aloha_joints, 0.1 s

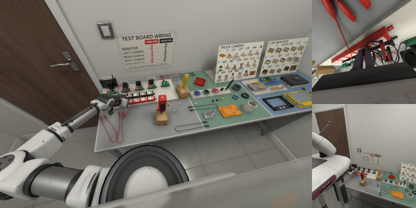R joints -79 87 108 113 -74 -33 -9, 771 96 50, 57 -34 -75, 51 86 0, 8. Torso joints 669. Base. Head -11 52. Camera 244 -15 653, 60 -12 -79, -20 -98 0
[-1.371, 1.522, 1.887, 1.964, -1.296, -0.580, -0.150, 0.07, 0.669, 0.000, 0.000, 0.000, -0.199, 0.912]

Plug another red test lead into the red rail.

[-1.376, 1.519, 1.887, 1.968, -1.287, -0.575, -0.153, 0.17, 0.669, 0.000, 0.000, 0.000, -0.198, 0.911]
